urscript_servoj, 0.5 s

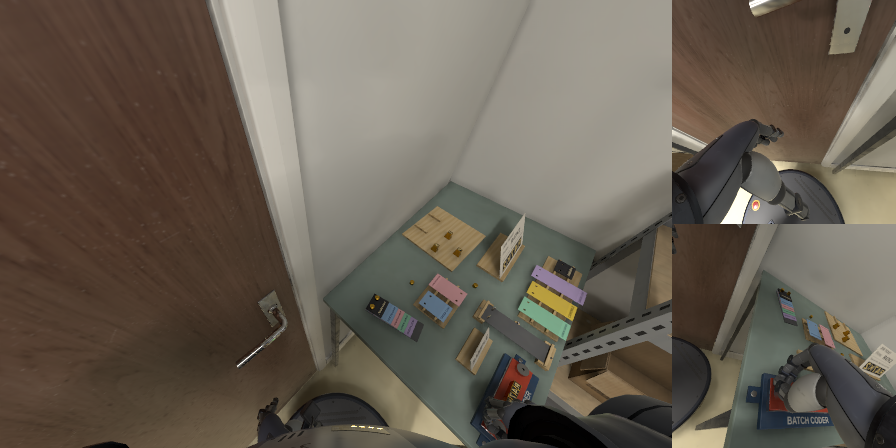R joints -62 -7 43 130 74 -59 -72, 114 -339 43, 4 2 -100, 94 33 4, 0, tips 25 51 118, 23 57 124, 6 62 125, -10 43 56, -22 42 51. L joints -39 18 -53 122 125 84 -47, 166 88 -5, 29 -31 -91, -40 -90 18, 96, tips 15 12 123, 21 -106 124, 4 -106 125, -13 -107 122, -28 -104 102. Torso joints 845. Base. Camera 129 -3 695, 66 -5 -75, -7 -100 0
servoj([-1.0866, -0.1202, 0.7565, 2.2634, 1.2941, -1.0381, -1.2616]) # right
rq_move(255) # right
set_thumb([0.025, 0.051, 0.118]) # right
set_index([0.023, 0.057, 0.124]) # right
set_middle([0.006, 0.062, 0.125]) # right
set_ring([-0.010, 0.043, 0.056]) # right
set_little([-0.022, 0.042, 0.051]) # right
servoj([-0.6766, 0.3078, -0.9239, 2.1306, 2.1812, 1.4629, -0.8177]) # left
rq_move(0) # left
set_thumb([0.015, 0.012, 0.123]) # left
set_index([0.021, -0.106, 0.124]) # left
set_middle([0.004, -0.106, 0.125]) # left
set_ring([-0.013, -0.107, 0.122]) # left
set_little([-0.028, -0.104, 0.102]) # left
set_torso([0.845])
set_base([0.000, 0.000, 0.0000])

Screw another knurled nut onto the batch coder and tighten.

servoj([-1.0879, -0.1192, 0.7576, 2.2587, 1.2991, -1.0358, -1.2679]) # right
set_thumb([0.018, 0.059, 0.114]) # right
set_index([0.021, 0.046, 0.121]) # right
set_middle([0.006, 0.046, 0.119]) # right
set_ring([-0.010, 0.043, 0.055]) # right
servoj([-0.6783, 0.3070, -0.9263, 2.1290, 2.1765, 1.4633, -0.8152]) # left
set_base([0.000, 0.000, -0.0004])
